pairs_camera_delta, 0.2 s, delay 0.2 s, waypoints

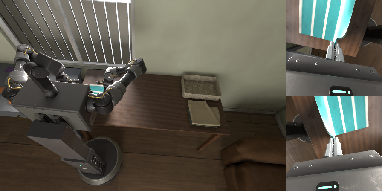R -335 -17 1383, -28 42 86, 12 -87 47, 3. L -603 -38 1402, 23 48 85, -9 88 -47, 4. Base. Camera 1408, 4 -57 -82

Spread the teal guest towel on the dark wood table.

R: position x=-6 y=+54 z=+9 rotation rx=-1.5 ry=-0.1 rz=-0.3 grip=-3 | L: position x=-5 y=+54 z=+9 rotation rx=-1.4 ry=+0.1 rz=-0.1 grip=-4 | base forward=+0 left=+0 turn_left=+0.0
